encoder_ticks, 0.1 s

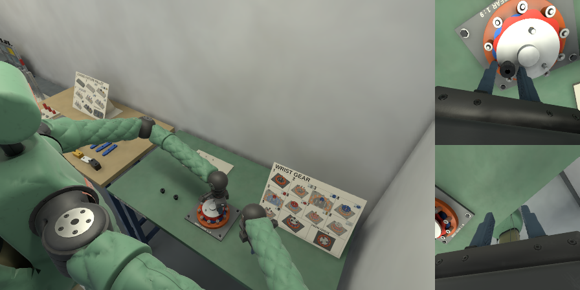R joints 83 76 -112 128 -110 69 -104, 529 -398 182, 0 0 -100, -33 -94 0, 48. L joints 61 16 -92 102 -120 86 59, 597 -146 98, 0 0 -100, 48 88 0, 34. Torso joints 923. Base. Camera 122 -678 1159, 50 55 -67, 73 -69 -3
2991,2909,776,3502,793,2829,861,48,2741,2227,999,3204,682,3026,2715,34,923,0,0,2048

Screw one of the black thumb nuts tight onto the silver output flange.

2991,2909,776,3502,793,2829,861,48,2695,2226,1051,3202,648,3067,3011,34,923,0,0,2048
